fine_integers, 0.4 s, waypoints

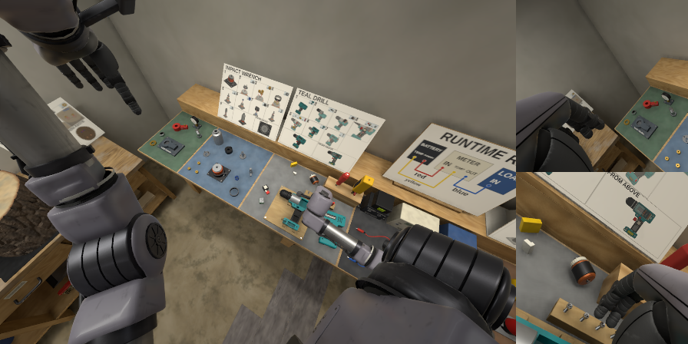R 241 -448 918, -1 3 -100, 18 -98 -3, 50, tips 15 14 124, 23 80 126, 5 79 125, -11 40 66, -27 38 59. L 620 -51 1498, 0 0 -100, -100 0 0, 96, tips 15 12 123, 26 -105 124, 5 -106 125, -16 -106 122, -40 -102 103. Base. Head -42 61. Camera 208 -44 1725, 36 -33 -87, -67 -74 0
24126,-44797,91804,-31018,-2826,105,5018,1500,1403,12444,2344,7956,12557,500,7887,12497,-1129,4002,6629,-2714,3806,5913,62036,-5056,149787,22207,-22211,-30,9600,1504,1197,12309,2592,-10542,12444,500,-10619,12530,-1611,-10633,12168,-3972,-10202,10318,0,0,0,-7386,10610

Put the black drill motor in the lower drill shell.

24213,-44767,91816,-31030,-2827,92,5034,1488,1370,12446,2373,7905,12559,500,7833,12492,-1155,3968,6552,-2722,3803,5922,62072,-5017,149815,22217,-22213,-1,9600,1500,1194,12310,2591,-10540,12445,500,-10616,12531,-1611,-10632,12169,-3972,-10201,10319,-1036,-204,-392,-7385,10610
